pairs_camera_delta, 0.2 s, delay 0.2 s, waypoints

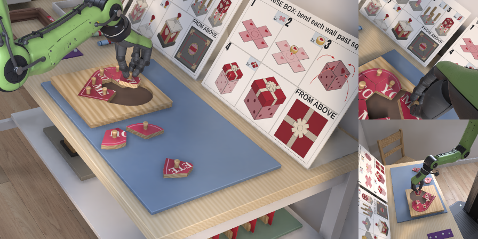R -120 -119 1470, -10 82 56, 72 -32 61, 5, tips 15 35 124, 24 55 126, 6 55 125, -10 41 61. Base. Camera 795, 9 -84 -54

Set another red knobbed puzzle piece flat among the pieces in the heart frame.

position x=-30 y=-13 z=+15 rotation rx=+0.6 ry=-4.6 rz=-2.1 grip=-5 thumb thumb_x=+1 thumb_y=+4 thumb_z=-1 index index_x=-1 index_y=-3 index_z=-1 middle middle_x=+0 middle_y=-2 middle_z=-1 ring ring_x=+0 ring_y=+0 ring_z=+0
